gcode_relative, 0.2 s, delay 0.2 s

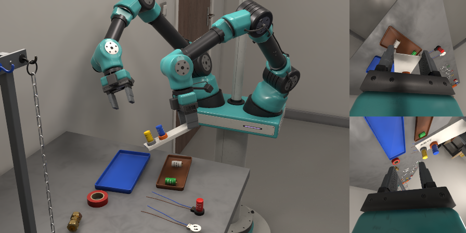R 728 -244 1063, 41 50 -76, -29 87 41, 50. L 702 -11 1018, 10 27 -96, 75 61 25, 60. Camera 1857 362 1574, -86 -32 -40, -35 94 2

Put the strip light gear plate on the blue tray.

T1 G91 G1 X-8.4 Y-40.5 Z-0.5 A-0.1 B-0.2 C-3.5 S49.7
T2 G91 G1 X10.1 Y-41.9 Z-14.6 A-4.0 B-2.3 C8.6 S49.6
